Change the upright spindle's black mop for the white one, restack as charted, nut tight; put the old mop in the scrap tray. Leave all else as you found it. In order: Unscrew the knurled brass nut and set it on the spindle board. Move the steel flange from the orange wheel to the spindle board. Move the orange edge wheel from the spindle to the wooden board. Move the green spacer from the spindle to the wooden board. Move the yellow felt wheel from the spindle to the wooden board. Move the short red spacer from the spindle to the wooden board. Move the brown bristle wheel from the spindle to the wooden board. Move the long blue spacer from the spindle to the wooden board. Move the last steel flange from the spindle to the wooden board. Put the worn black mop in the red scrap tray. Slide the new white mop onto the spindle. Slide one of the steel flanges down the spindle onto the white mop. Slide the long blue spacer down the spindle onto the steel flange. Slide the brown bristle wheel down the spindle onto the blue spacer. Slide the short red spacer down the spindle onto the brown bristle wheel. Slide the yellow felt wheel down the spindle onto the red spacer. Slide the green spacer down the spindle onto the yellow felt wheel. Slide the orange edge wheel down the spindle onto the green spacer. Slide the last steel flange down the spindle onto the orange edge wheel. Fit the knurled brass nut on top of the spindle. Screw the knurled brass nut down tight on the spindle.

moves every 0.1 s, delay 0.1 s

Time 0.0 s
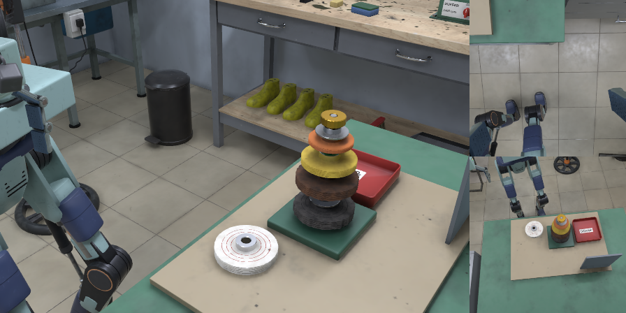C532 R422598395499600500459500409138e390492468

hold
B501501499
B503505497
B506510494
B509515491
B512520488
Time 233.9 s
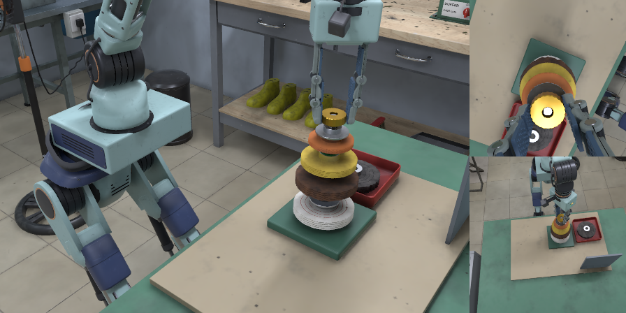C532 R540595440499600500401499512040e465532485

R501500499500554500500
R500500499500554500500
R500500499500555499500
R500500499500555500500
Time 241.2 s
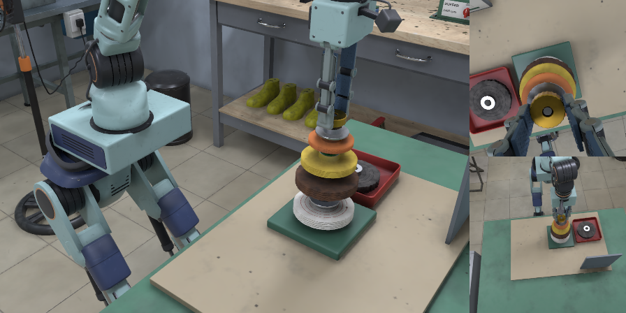C532 R540596440500600499431499428040e464533483

R501500499501555499500
R501500498501555499500e503499503
R501500498500555499500
R501500498500555499500
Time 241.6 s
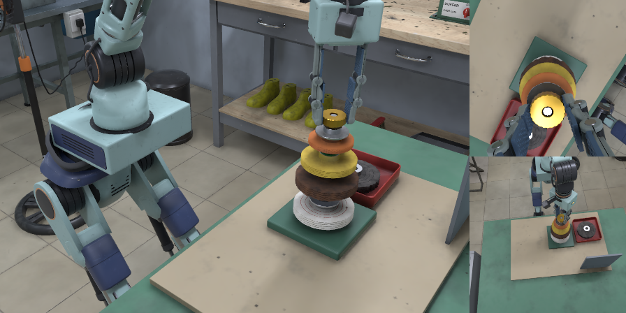C532 R540596440499600500400499501040e466532485

R501501498500554499500
R501501498500555500500
R500501498500554500500
R500501498500554500500
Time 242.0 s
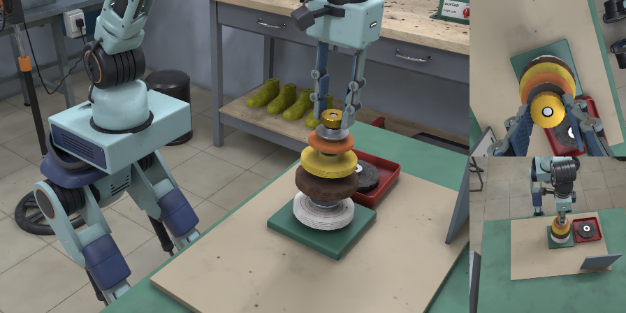C532 R540596440500600500433499574040e468531488

R500501498500554500500
R500501498500551500500e502500503
R500500499500532500500
R500500499500512500500
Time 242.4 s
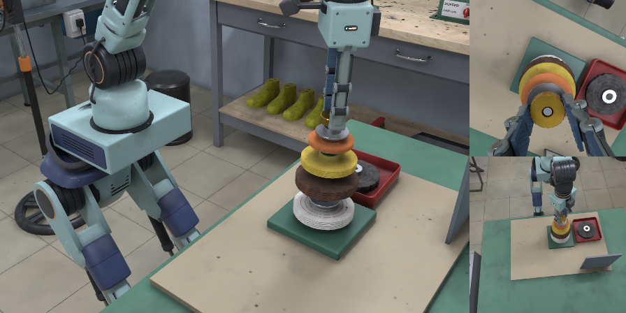C532 R540596440500600500506500600040e469531491

hold
hold
R500500499500500500511
hold
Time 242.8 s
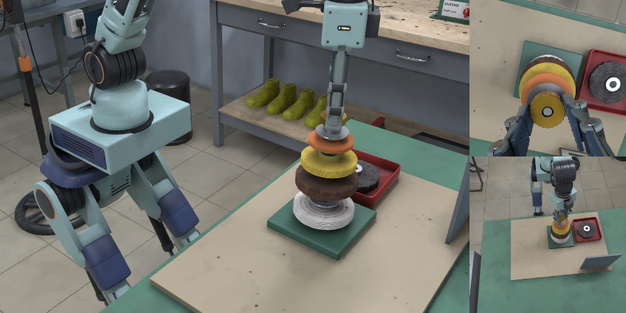C532 R540596440500600500517500599040e469531491

hold
R500501500
R500501500500495500500
R500500500500477500500
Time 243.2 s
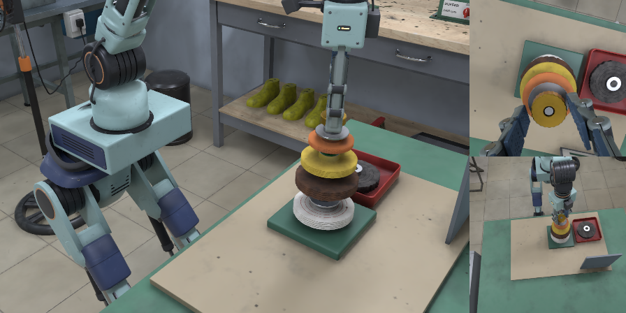C532 R540596439500600500517500598051e469531491

R500500500500458500500
R500500500500449500500
R500500500500447500500
R500500500499446500500
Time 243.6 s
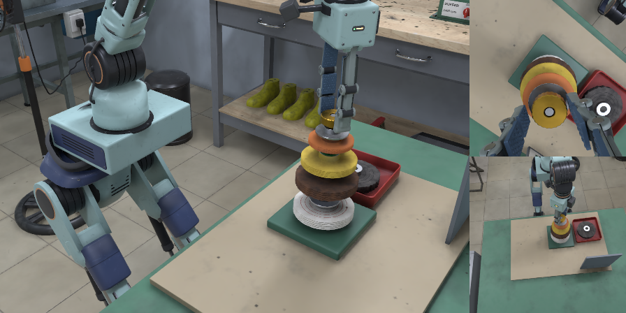C532 R540596439500600500465500594051e468531490

R500500500499447500500
R500500500500448500500e494501491
R500500500500447500500
R500500499500447500500
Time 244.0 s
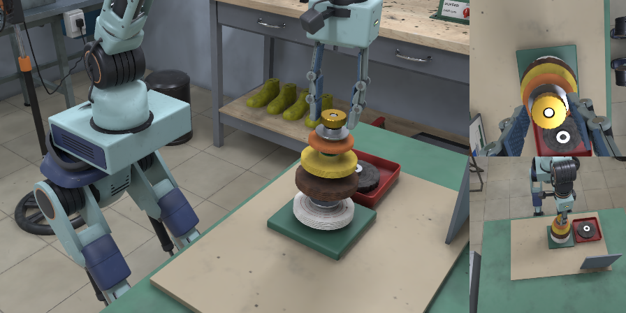C532 R540596440500600500408500540051e466531487

R500500501500447500500
R500500500500447500500
R499500500500446500500
R500500500500447500500e495504491
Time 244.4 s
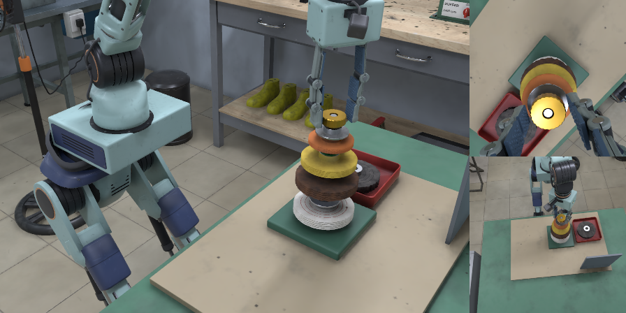C532 R540596439500600500408500462051e465532484

R500500500500447500500
R500500500500448500500
R500500500500447500500
R500500500500447499500
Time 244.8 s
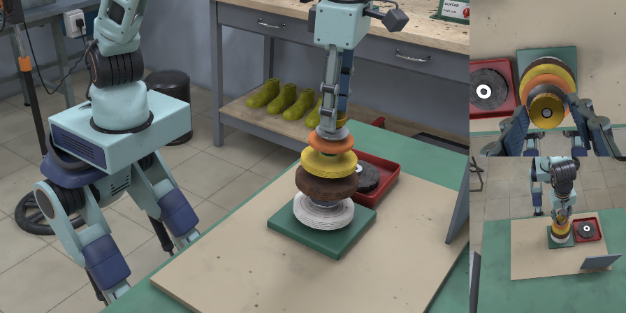C532 R540596439500600500464500407051e463534480

R500500500499447499500
R500500500499447500500e495505489
R500500500500447500500
R500501499500447500500
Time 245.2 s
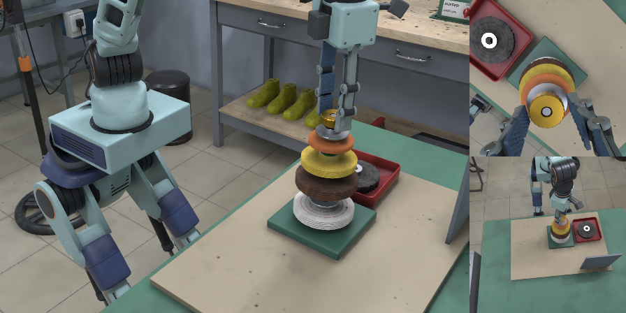C532 R540596440500600500541500409051e461535477

R500500500500447500500
R500500501499446500500
R500500500500447500500
R500500500500448500500e497509488
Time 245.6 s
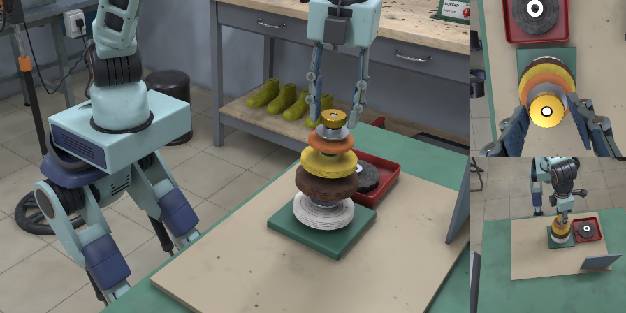C532 R540596439500600500594500467051e460537473

R500501499500451500500
R499501500500469500500
R500500500500489500500
R500500500
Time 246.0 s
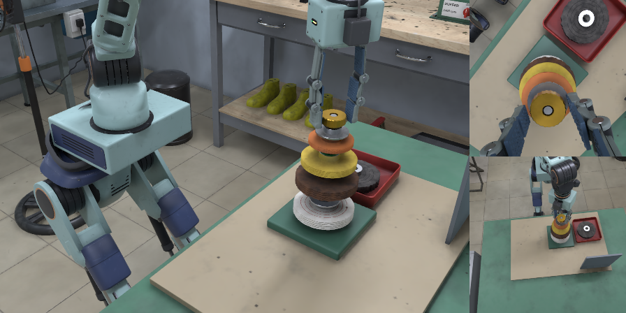C532 R540596439500600500595500531051e459540469

hold
R500500500500501500460
R500500500500500500460
R500500500500500500460
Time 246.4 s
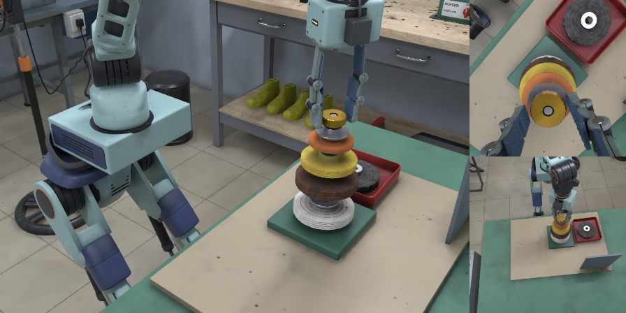C532 R540596439500600500594500533049e459540468

R499500500500500500460
hold
hold
hold
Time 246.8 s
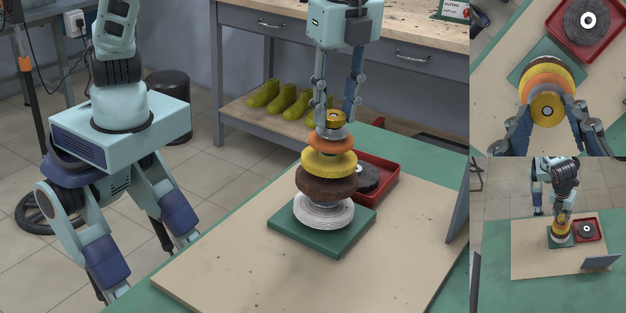C532 R540596439500600500594500533040e459540468

hold
R499500500500523500500
R499500500500547500500
R500500500500555500500
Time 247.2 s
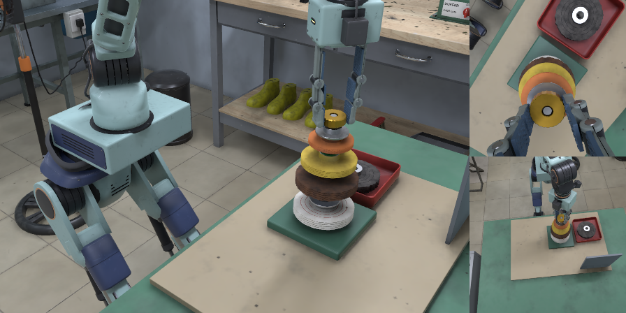C532 R540596439500600500599500510040e459540469

R500500501500555500500
R500500501500555500500e503495509
R501500501501555500500
R501500500501556500500
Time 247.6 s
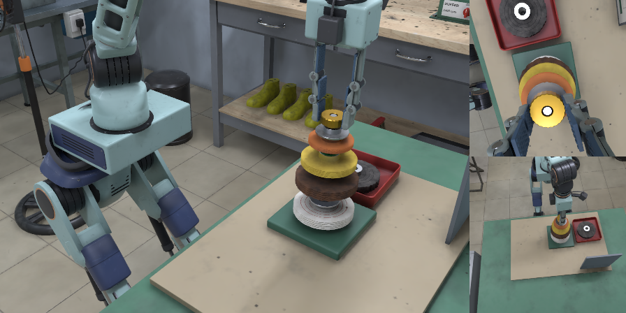C532 R540596439500600500575500434040e460537474

R501500500501556500500
R502500500501556500500
R502500500501555500500
R502500499501555500500
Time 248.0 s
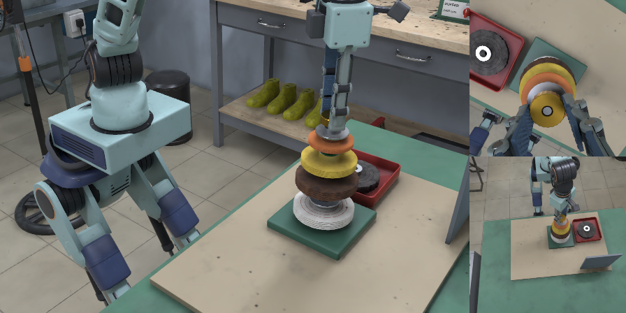C532 R540596440500600499500499400040e461534479

R502500499501555500500e505499504
R503500499501555500500
R502500498501556499500
R502500498500556499500
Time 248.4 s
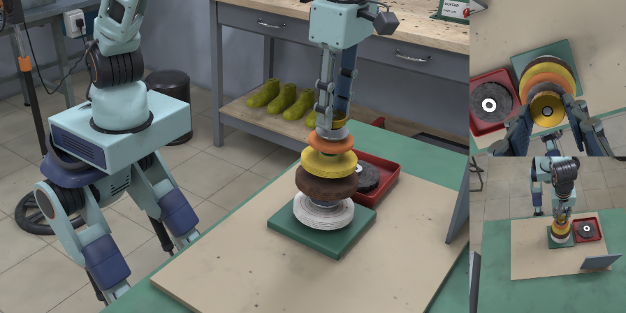C532 R540596440499600500426499432040e464533482

R502500498500555499500
R502500498500555499500
R502500497500555499500
R501500497500556500500
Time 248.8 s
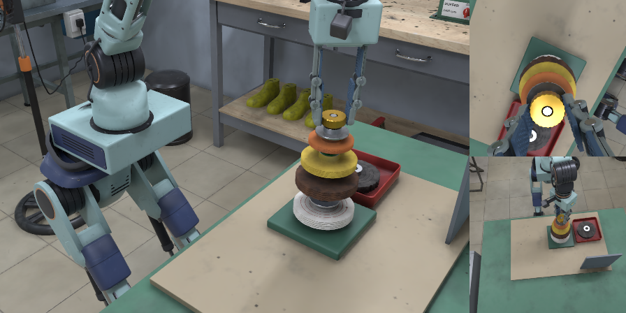C532 R540596440499600500400499509040e466532486

R501500497500553500500e502499503
R501500497500540500500
R500500497500526500500
R500500497500520500500
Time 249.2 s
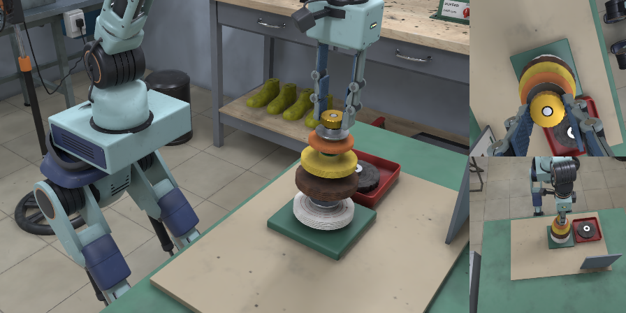C532 R540596440500600500428500569040e467531488

R500500497500519500500
R500500498500519500500
R500500498500518500500
R500500498500514500500
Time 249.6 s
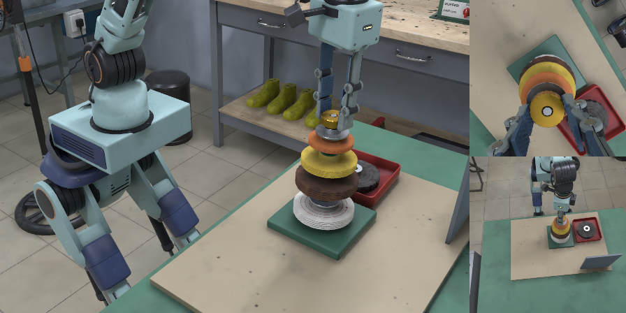C532 R540596440500600500449500586040e467531489

R500500498500510500500
R500500500500497500500
hold
hold
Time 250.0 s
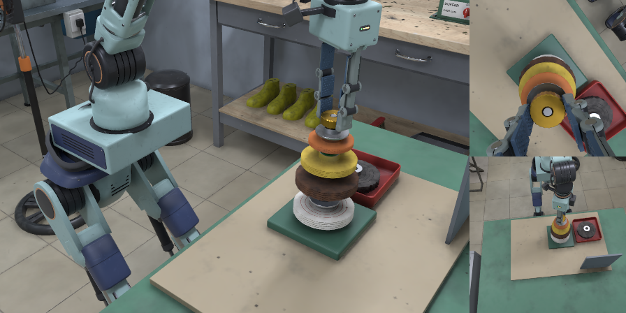C532 R540596440500600500452500588040e468531489

hold
hold
R500500500500500500522
hold
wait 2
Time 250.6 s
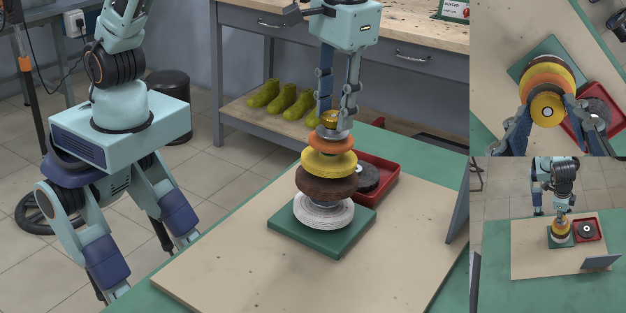C532 R540596440500600500452500588048e467531489

hold
hold
R500498500
R500493500
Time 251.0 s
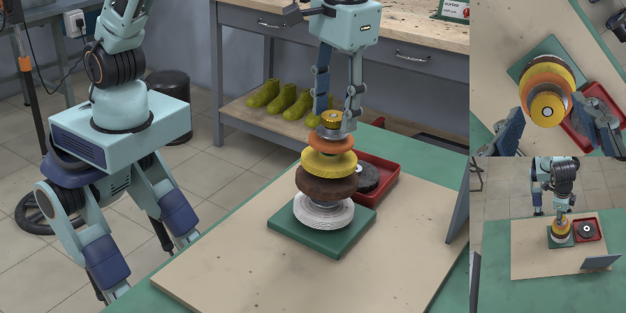C532 R540596440500600500452500588062e467531489

R499484500
R499474501
R493470506500500500528
R483472513
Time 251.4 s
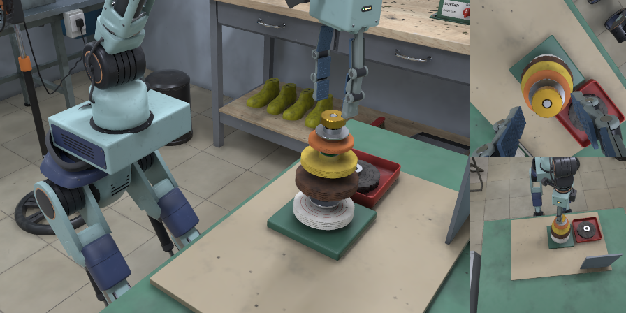C532 R540588440500600500452500588062e468531489

R476478519
R474484521
R478489518
R484493512
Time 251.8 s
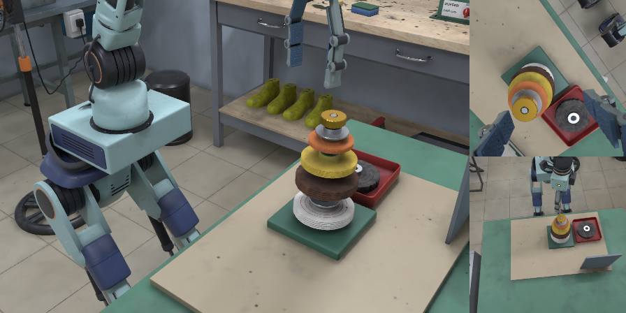C532 R530579448501600500452500588090e460525497

R492497506
R498499502
hold
R500500500
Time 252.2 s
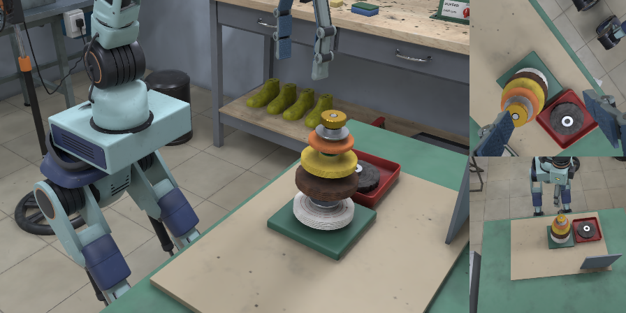C532 R526577451501600500452500588090e455522501

hold
hold
hold
hold
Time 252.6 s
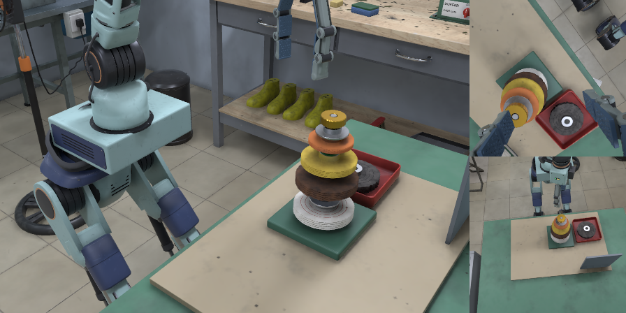C532 R526577451500600500452500588090e456522501

hold
hold
hold
hold
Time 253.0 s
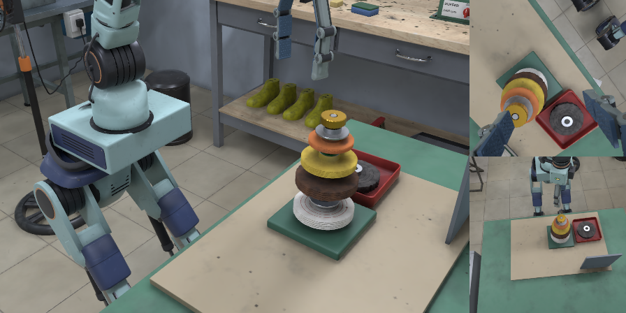C532 R526577451500600500452500588090e456522501

done
